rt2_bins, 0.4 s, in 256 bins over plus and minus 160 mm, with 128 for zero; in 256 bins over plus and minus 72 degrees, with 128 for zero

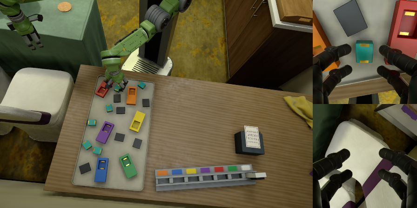R 625 -345 196, 0 0 -100, 56 83 0, 42, tips 18 -29 147, 18 29 147, -18 29 147, -18 -29 147. L 577 75 54, 0 0 -100, 10 -100 0, 40, tips 19 28 146, 18 -28 146, -18 -28 146, -18 28 146. Base. Camera 947 408 981, -37 -9 -92, -45 89 10

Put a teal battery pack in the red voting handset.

0 128 128 128 128 128 128 170 128 128 128 128 128 128 128 128 128 128 128 128 127 129 109 127 128 129 190 128 124 127 128 133 127 128 133 127 128 123 127 128 128 128
